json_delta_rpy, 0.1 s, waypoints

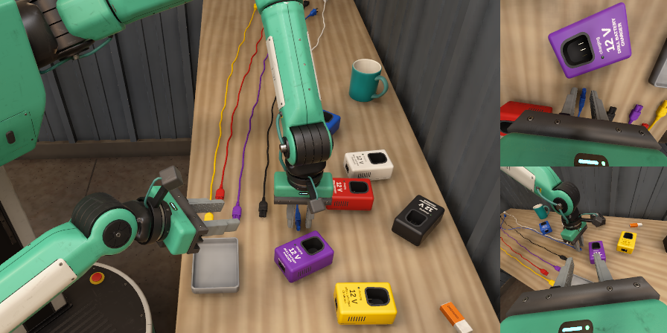R 527 233 191, 22 86 -46, 97 -25 -1, 40. L 547 426 30, 0 0 -100, -75 -66 0, 26. Camera 928 -131 795, -50 54 -68, 73 68 0

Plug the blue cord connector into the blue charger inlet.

{"right": {"position": {"x": 0.2, "y": 0.2, "z": -0.3}, "rotation": {"roll": -0.5, "pitch": -0.1, "yaw": 0.5}}, "left": {"position": {"x": -1.0, "y": -0.6, "z": -17.1}, "rotation": {"roll": -0.2, "pitch": -0.4, "yaw": 0.5}}}
